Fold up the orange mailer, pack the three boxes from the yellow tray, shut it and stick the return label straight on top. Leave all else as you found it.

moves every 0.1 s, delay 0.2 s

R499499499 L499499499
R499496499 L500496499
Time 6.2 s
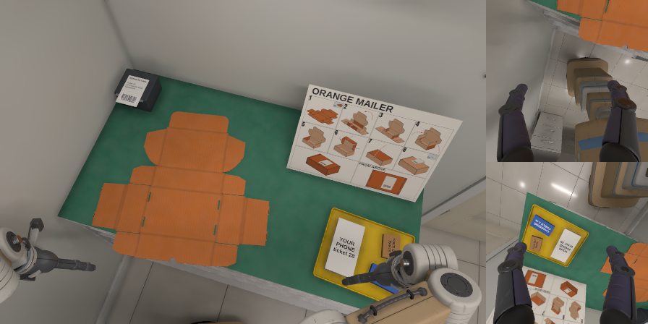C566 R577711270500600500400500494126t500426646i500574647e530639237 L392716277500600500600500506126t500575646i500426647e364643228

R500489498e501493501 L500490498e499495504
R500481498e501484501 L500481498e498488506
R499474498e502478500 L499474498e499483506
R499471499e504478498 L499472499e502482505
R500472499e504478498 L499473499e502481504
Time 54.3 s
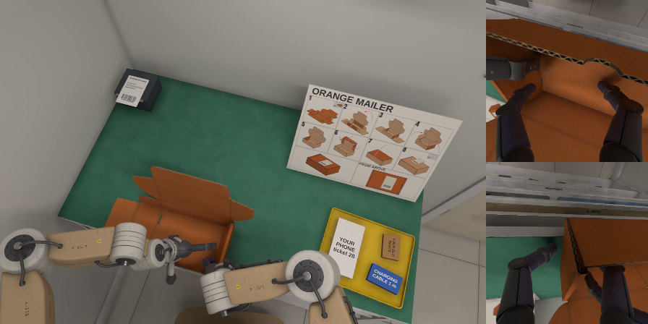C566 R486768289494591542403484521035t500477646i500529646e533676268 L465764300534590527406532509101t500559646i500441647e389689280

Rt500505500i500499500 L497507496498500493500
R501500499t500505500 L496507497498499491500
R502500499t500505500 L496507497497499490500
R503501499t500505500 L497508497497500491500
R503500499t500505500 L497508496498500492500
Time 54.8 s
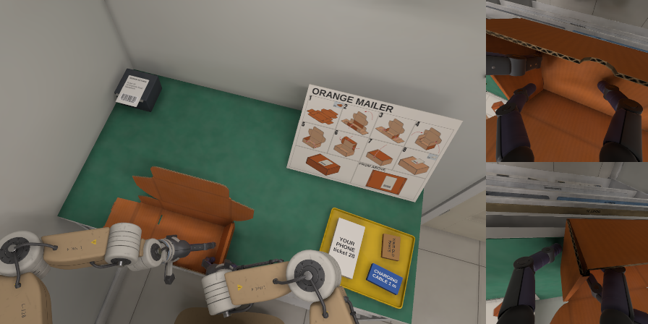C566 R486768288493590543404483521029t500485646i500530647e534677268 L464763301538588527408538508101t500558646i500441647e384690278

R503500498t500505500i500499499 L498509496498500493500t500513498
R504500498t500505500
R506500498t500505500 Lt500514498
R508499497t500507497i500486497
R510498497t500517489i500465488 Lt500515498
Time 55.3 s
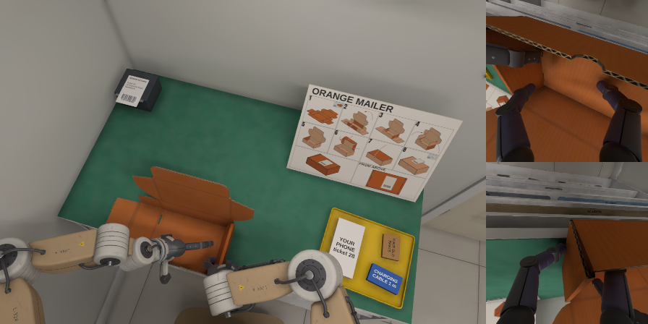C566 R487769288493590543404483521023t500493646i500533647e536677268 L463763301543586527410543507100t500557646i500441647e380691276

R512498496500499500500t500525482i500449476
R512496496t500521484i500447473 Lt500516497
R511494497500500500500t500516489i500454475 Lt500517497
R508495498i500456476 Lt500519496
R506497498t500515490 Lt500521496
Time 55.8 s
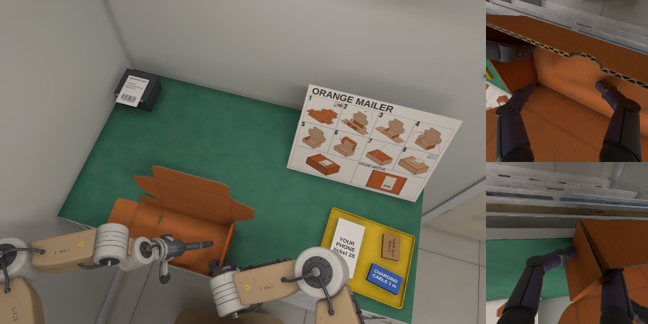C566 R490769287492590543404482520001t500507638i500525645e539677269 L463763301544586526410543507097t500554647i500441647e380691276

R503499499 Lt500523496
R500500500i500455475 Lt500524495
R497500500 Lt500525495
R495499501i500456475 Lt500525494
R495499501 Lt500525494
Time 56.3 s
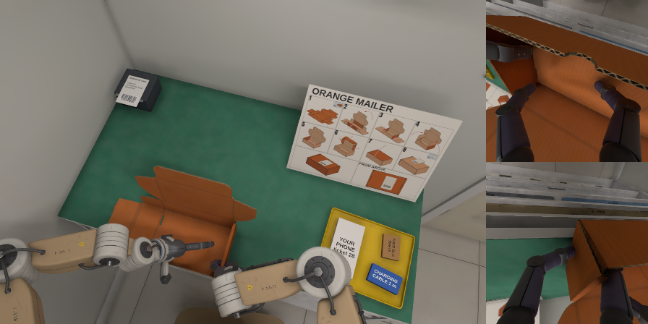C566 R491768287493590543404482520001t500506639i500524646e539677269 L464763300545586526411544507097t500554647i500441647e380691276

R495499501 Lt500526494
hold
Lt500526494
Rt500517489i500460477
R498500500t500512493i500467483 L496506497
R499501500t500506497i500476489 L496500498t500526493
